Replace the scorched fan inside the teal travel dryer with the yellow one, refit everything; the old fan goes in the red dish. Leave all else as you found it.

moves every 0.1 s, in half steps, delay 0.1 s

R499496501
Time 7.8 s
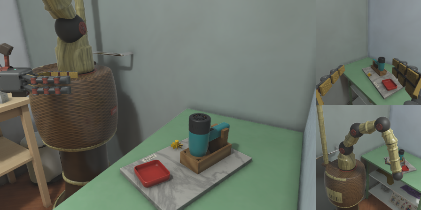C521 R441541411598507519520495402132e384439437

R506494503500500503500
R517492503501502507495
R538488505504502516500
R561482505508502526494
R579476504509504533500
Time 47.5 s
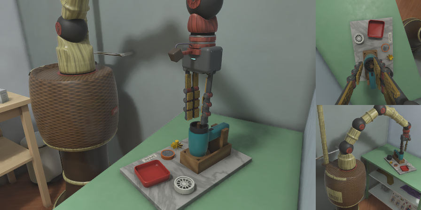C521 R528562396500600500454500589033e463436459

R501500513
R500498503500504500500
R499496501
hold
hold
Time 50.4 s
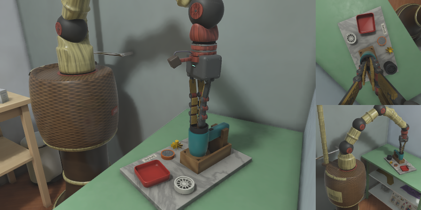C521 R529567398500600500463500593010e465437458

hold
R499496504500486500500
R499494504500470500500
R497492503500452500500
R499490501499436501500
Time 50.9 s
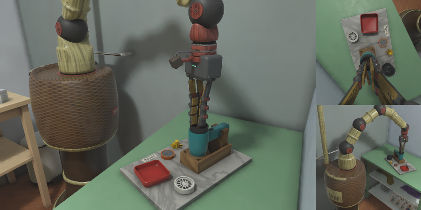C521 R529567399500600501445499583010e465437458

R499488501497424500500
R500488503499418499500
R497488503500416500500
R499486501500414500500
R499486501500416500500
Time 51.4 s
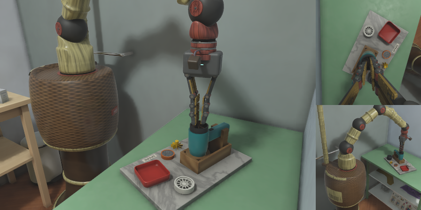C521 R529565398500600500402500521010e465436459

R499488501500424500500
R497490503500438500500
R499490504500456500500
R499492504500476500500
hold
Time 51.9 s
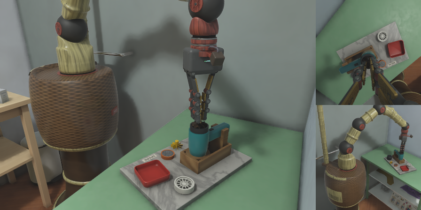C521 R529563399500600500404500472010e464436459

hold
R499488501
R496478501
R480476494
R461482488
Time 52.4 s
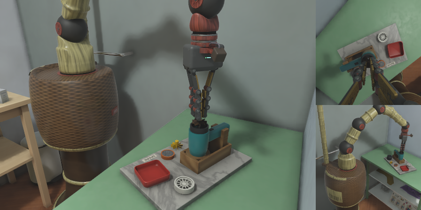C521 R527560398500600500404500471010e462434460

R437488478
R420494469
R410500465
R410506465
R419528468
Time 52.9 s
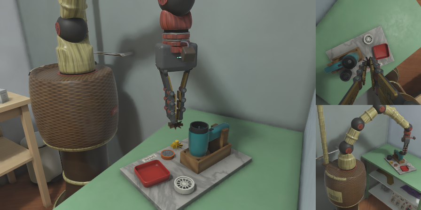C521 R506560389501600501404501471010e452430456

R430552473
R452574482
R472586491
R487592498
R497584503
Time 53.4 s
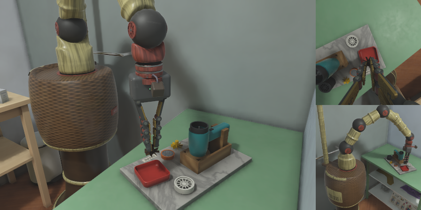C521 R495581384500600501404501471010e451439447

R500566506
R499546504
R499526501
R499514504499500499513
R500504503
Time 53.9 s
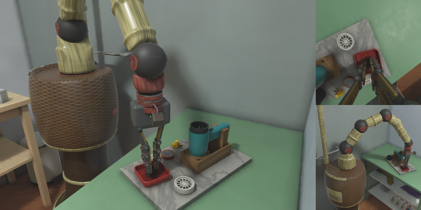C521 R495594384500600500404500471010e454446443

Re512506489
R499498501
hold
hold
hold
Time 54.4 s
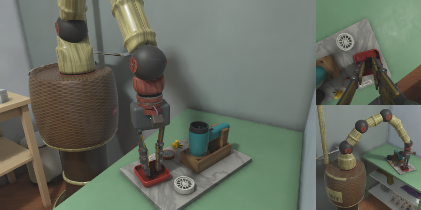C521 R495594384501600500404501471023e455446443

hold
hold
R501484504
R504474510500500500504
R514472531
R525478557500502500508
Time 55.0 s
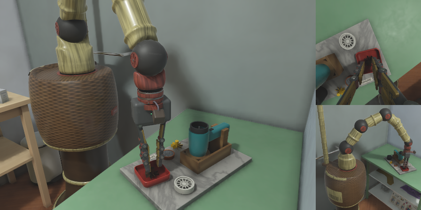C521 R496591387501600500404501472023e455443445

R538486577
R545492590500502500513
R549496594
R548496593501502501510
R542498587
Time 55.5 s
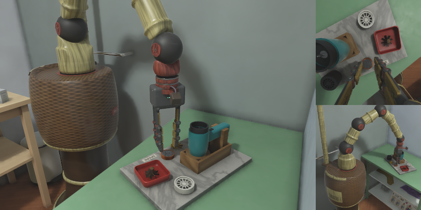C521 R509589410500600500404500473039e462438458

R537498576501502499500
R526502553
R512506530
R504504513
hold
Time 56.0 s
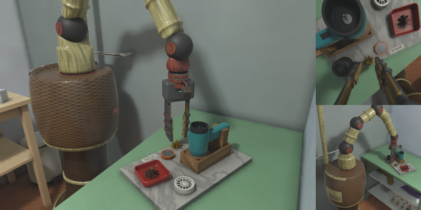C521 R515591422500600500403500474040e466437464

hold
R499496501
hold
hold
R500496500
hold
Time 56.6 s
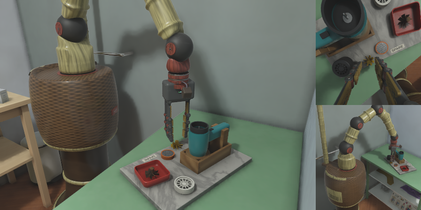C521 R515591422500600500403500474040e466438464

hold
hold
R496508504500500500483
R494518506
R496520504
R499514501
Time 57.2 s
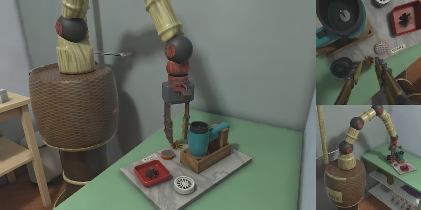C521 R515594423500600501403500474040e467440463

hold
hold
R500496503499500499474
hold
R499498501
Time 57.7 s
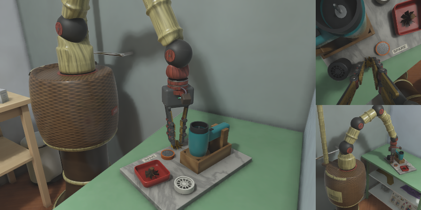C521 R515595423500600500403500474016e467440462

hold
hold
hold
hold
hold
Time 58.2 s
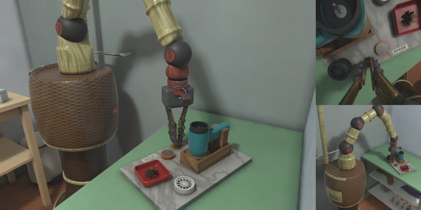C521 R515595422501600500403501474010e467440462

hold
hold
R499484504
R499468504
R499440501
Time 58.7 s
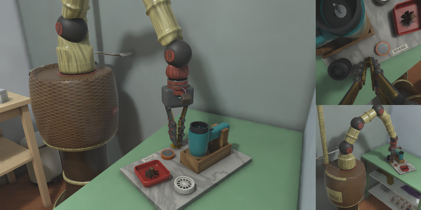C521 R515594423501600500403501474009e466438463

R499418501
R500402500
R500398497
R510400482
R520412464500500503500
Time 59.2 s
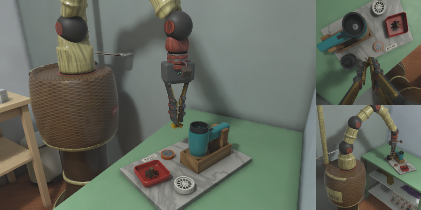C521 R515570422501600500403501474009e457426471

R535442441
R542472426
R544490422
R539498429
R525504454
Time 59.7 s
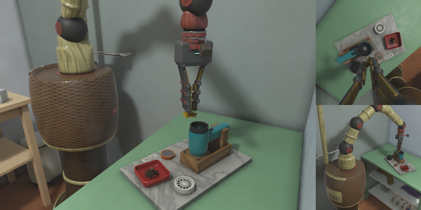C521 R526560404499600501403499474009e462433462

R513506479
R504502496
hold
hold
hold
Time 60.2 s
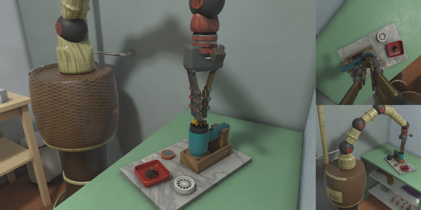C521 R529562399500600500403500474009e464435460

hold
hold
R497502503
R499508504500504500500
R499512504500512500500
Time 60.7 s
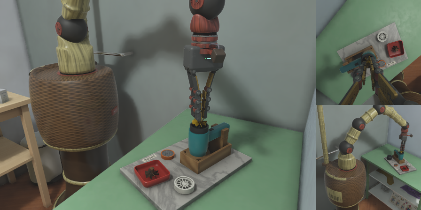C521 R529563399500600500403500475009e464436459

R500510503500522500500
R499506501499526499500
R497508503499526499500
R497514503500520500500
R499516501500512500500
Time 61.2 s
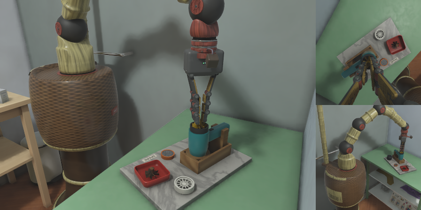C521 R529565399500600499400500494009e465437459

R499518501500506500500
R497518503
R497518503
R497518503
R499520504
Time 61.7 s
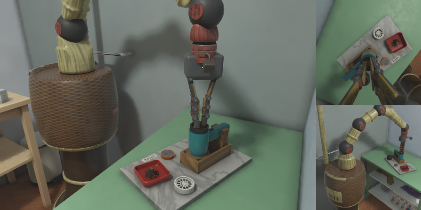C521 R529567398500600500400500498009e466438458

hold
hold
hold
R496514504
R496508504
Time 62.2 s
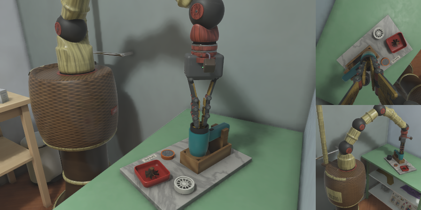C521 R529567398500600499400500498009e466438458

R496502504
R496496504
R496492504
R496490504
hold
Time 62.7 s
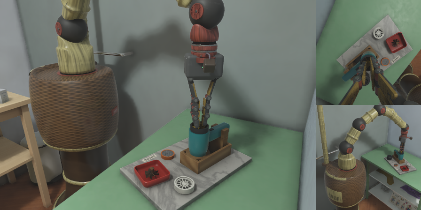C521 R529567399500600500400500498009e465437459

hold
R499490501500500500500
hold
hold
hold
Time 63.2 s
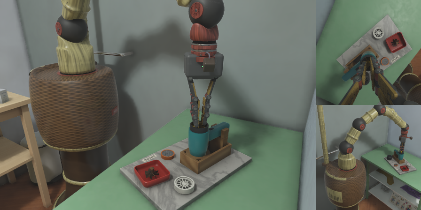C521 R529567399500600500400500498009e465437459

R497496503
R497498503500500500513
hold
R499498501
hold
hold
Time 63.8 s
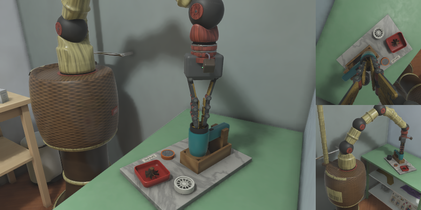C521 R529567398500600500400500498015e465438458

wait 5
R499498504
hold
hold
hold
R496486501
R493476496500498500511
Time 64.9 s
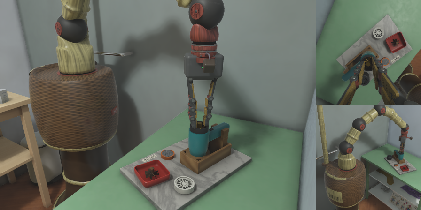C521 R529567399500600500400500498023e465437459

R483472474499490499500
R473476451500478500528
R463486427500470500500
R458500416500466500540
R459524420500466500537
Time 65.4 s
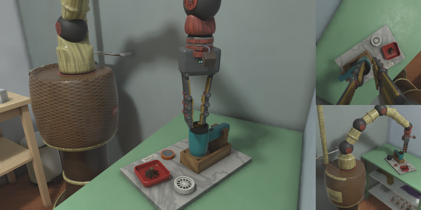C521 R522563386500600500402500481031e461439451

R467546434500468500500
R478572460499480501500
R486588480497494500500
R494590494
R499580501
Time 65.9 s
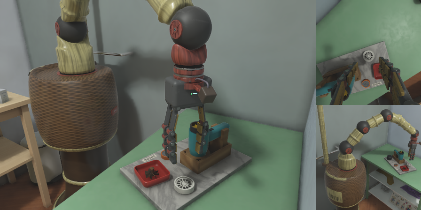C521 R516581372500600501407500463065e463453441

R499558504
R499534504
R500510503
hold
hold
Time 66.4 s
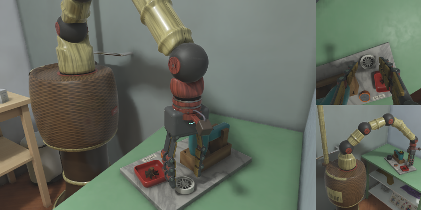C521 R516593372500600500407500463065e464458439

hold
R499510501
R501520501
R500522503
R499514501
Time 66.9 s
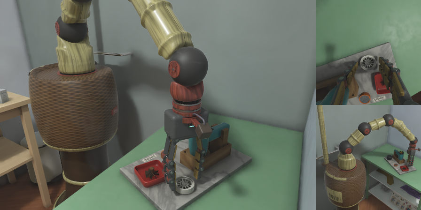C521 R516595372500600500407500463064e465460438

R497506503
hold
hold
R499496504500500500484
R499498501
R499498501
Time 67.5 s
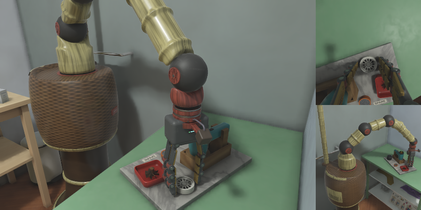C521 R516598372500600500407500463064e466462437

hold
hold
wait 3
R499496501500500500497
hold
hold
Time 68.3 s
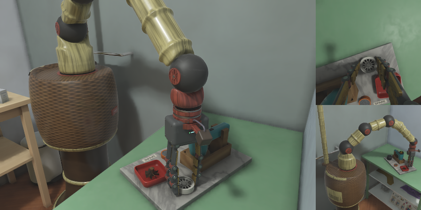C521 R516598372500600500407500463050e466462437

R499496504
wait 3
R499496501
hold
hold
R497482503
R497466503
R499436501
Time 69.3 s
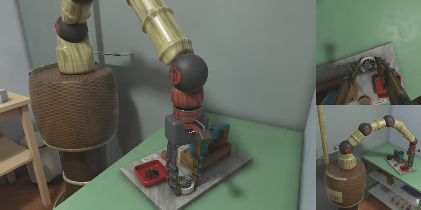C521 R516596372500600500407500463050e465460438

R500412503
R501394504
R501390510
R508396523
R518408541
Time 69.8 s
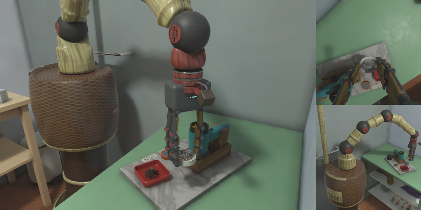C521 R516572373500600500407500463050e460445446

R530436566
R538464586
R540486590
R537496581
R523504556
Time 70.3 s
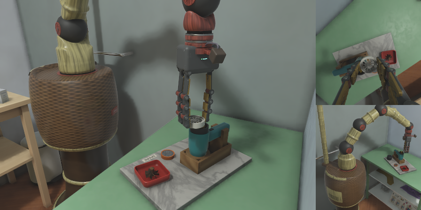C521 R526560393500600500407500463050e463436458

R512508530
R503504511
hold
hold
hold
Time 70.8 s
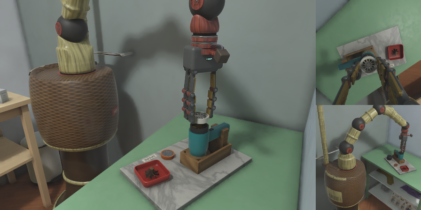C521 R529562398500600500407500463050e464435460

R500502503
R500508503
R500514503
R500514503
R499510501
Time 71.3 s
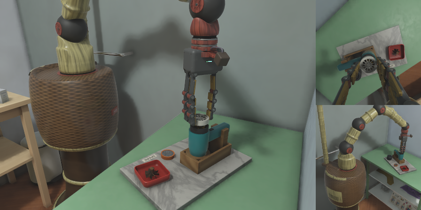C521 R529565398500600500407500463050e465437459

R499504501499500499514
hold
R499498504
hold
hold
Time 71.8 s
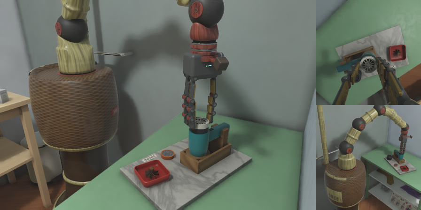C521 R529567398500600500407500463056e465438459

hold
hold
hold
R496484504
R491472506500502500497
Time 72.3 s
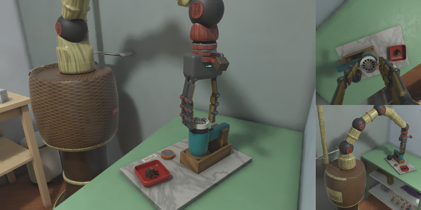C521 R529566399500600500407500463064e465437459

R470468515500506500500
R444476526500512500494
R427484534500516500500
R420498538500518500500
R432530533500516500500
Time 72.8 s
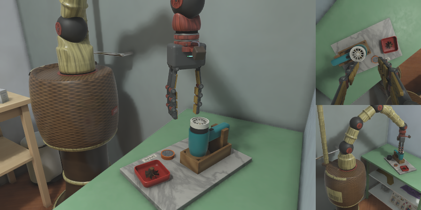C521 R514562405501600500403501474058e455427465

R451558525501512501500
R471584514
R486596508500502500497
R494596506
R496584504
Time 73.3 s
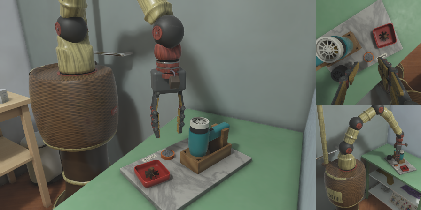C521 R507584408500600501402500480058e458436459

R499558504
R499534504
R500512500
hold
hold
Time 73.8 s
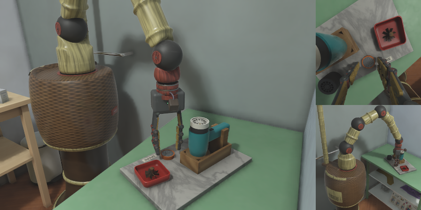C521 R507594409501600500402501480055e461441456

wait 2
R500506503
R499516504
R499518504
R499512501500500500485
Re519506485
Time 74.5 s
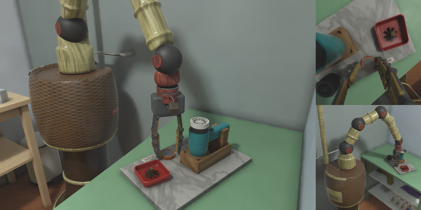C521 R507598409501600500402501480055e463444455

R497500503
hold
hold
hold
hold
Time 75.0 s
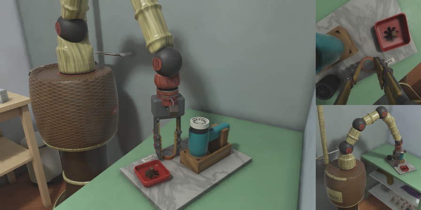C521 R507598409500600500402500480042e463444454

hold
R499484501500500500497
R499466501
R500436503
R499412504
R499396501
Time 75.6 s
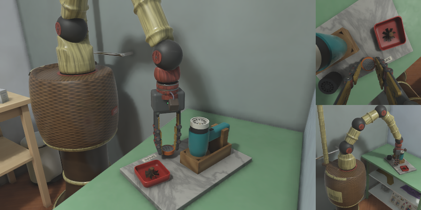C521 R507589409501600500402501480042e459436458

R500390500
R513392496
R526402489
R547432480
R563462473
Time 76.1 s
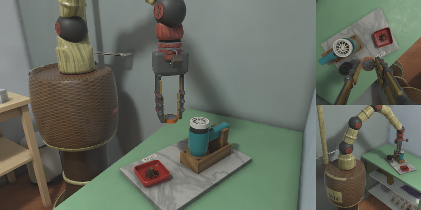C521 R511562407501600500402501480042e454426465

R574486467
R576496466
R554504478
R527506491
R507502499499500499500
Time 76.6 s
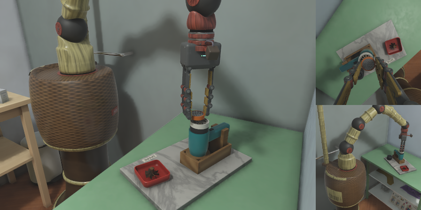C521 R528561399500600501402500480042e463435460

hold
hold
hold
hold
hold
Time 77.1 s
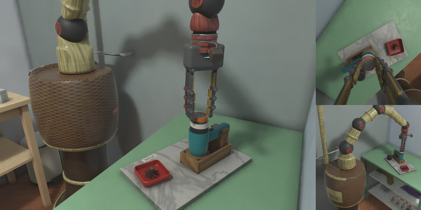C521 R529561399500600500402500480042e464435460

R497502503
R497506503
R497506503
R499502501500500500514
R500500503
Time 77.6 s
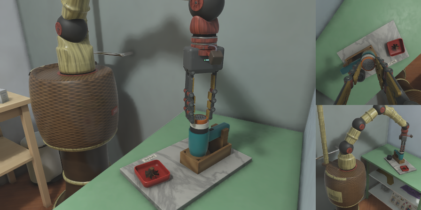C521 R529563399500600500402500480042e464436459

hold
R497498503
R497498503
hold
hold
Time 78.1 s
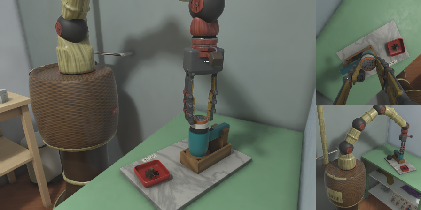C521 R529564399500600500402500480054e464436459

hold
hold
hold
R499484504
R500474511500498500505
R505472534499490499500
